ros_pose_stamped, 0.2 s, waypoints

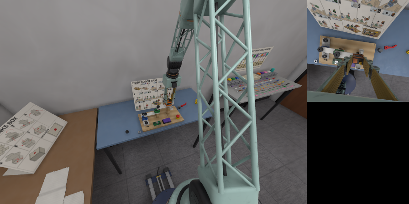R 717 -178 197, 1 0 -100, 1 -100 0, 42. Base. Camera 60 184 826, 71 -23 -66, -31 -95 0
pose: {position: {x: 0.7169, y: -0.1776, z: 0.1970}, orientation: {x: -1.000, y: -0.004, z: -0.003, w: 0.000}}
gripper: {position: 0.0424}
base: {forward: 0.0000, left: 0.0000, turn_left: 0.000}

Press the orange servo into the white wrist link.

pose: {position: {x: 0.7194, y: -0.1777, z: 0.1931}, orientation: {x: -1.000, y: -0.004, z: -0.003, w: 0.001}}
gripper: {position: 0.0327}
